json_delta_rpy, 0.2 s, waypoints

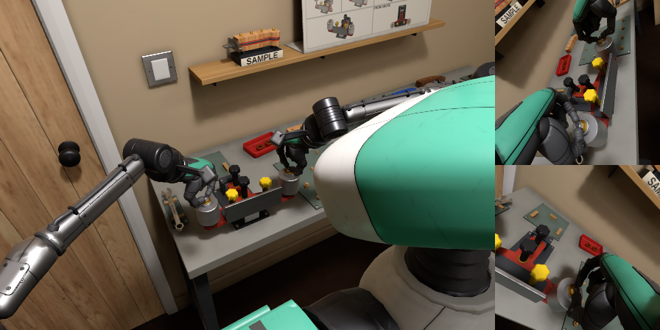R 471 -90 134, 0 1 -100, 100 -7 0, 2, tips 18 34 106, 20 58 108, 7 44 67, -10 42 59, -22 40 54. L 482 135 134, 1 -1 -100, -60 80 -1, 2, tips 17 -34 106, 19 -57 108, 6 -44 67, -10 -41 60, -22 -40 54. Base. Camera -24 263 627, 71 -34 -62, -46 -88 -5

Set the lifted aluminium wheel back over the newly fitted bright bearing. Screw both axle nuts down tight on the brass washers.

{"right": {"position": {"x": -0.4, "y": 1.1, "z": -2.0}, "rotation": {"roll": -0.2, "pitch": -0.5, "yaw": -3.5}, "grip": 0.03, "thumb": {"thumb_x": 0.0, "thumb_y": -1.0, "thumb_z": 0.0}, "index": {"index_x": -1.0, "index_y": 1.0, "index_z": 0.0}, "middle": {"middle_x": 0.0, "middle_y": -0.1, "middle_z": 0.5}, "ring": {"ring_x": -0.1, "ring_y": -0.5, "ring_z": 0.5}, "little": {"little_x": 0.0, "little_y": 0.0, "little_z": 1.0}}, "left": {"position": {"x": 0.0, "y": 0.0, "z": -2.0}, "rotation": {"roll": 0.0, "pitch": 0.0, "yaw": -2.5}, "thumb": {"thumb_x": 0.0, "thumb_y": 1.0, "thumb_z": 0.0}, "index": {"index_x": 0.0, "index_y": -1.0, "index_z": 0.0}, "middle": {"middle_x": 0.0, "middle_y": 1.1, "middle_z": 1.2}, "ring": {"ring_x": 0.0, "ring_y": -0.1, "ring_z": 1.3}, "little": {"little_x": 0.5, "little_y": 0.5, "little_z": 0.8}}, "base": {"forward": -0.7, "left": 0.5, "turn_left": 0.0}}
